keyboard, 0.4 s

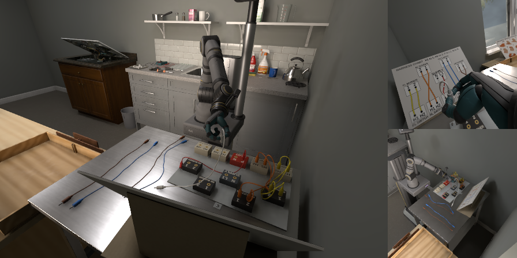R 93 319 502, 38 48 -79, -90 0 -43, 2, tips 16 29 90, 15 49 91, 6 38 53. Base. Camera 621, 1 49 87, 100 -1 0

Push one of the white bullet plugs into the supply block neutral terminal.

> d38 f91 w7 q4 x2 thumb 1 3 -2 index 1 -4 -2
